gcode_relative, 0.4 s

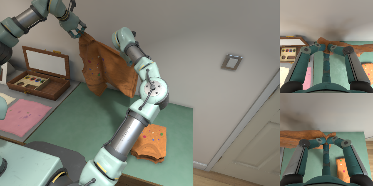R 703 -163 397, 70 0 -72, -36 -87 -35, 3, tips 0 -10 144, 8 4 143, -8 4 144. L 704 139 490, 70 0 -72, 35 -87 35, 3, tips 0 10 144, 9 -4 144, -8 -4 144. Base. Camera -70 -363 819, 76 13 -63, 25 -96 10

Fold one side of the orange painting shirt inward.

T1 G91 G1 X-0.1 Y0.1 Z3.2 A0.0 B0.0 C0.0 S0.0
T2 G91 G1 X0.3 Y0.3 Z3.2 A0.1 B-0.3 C0.0 S0.0
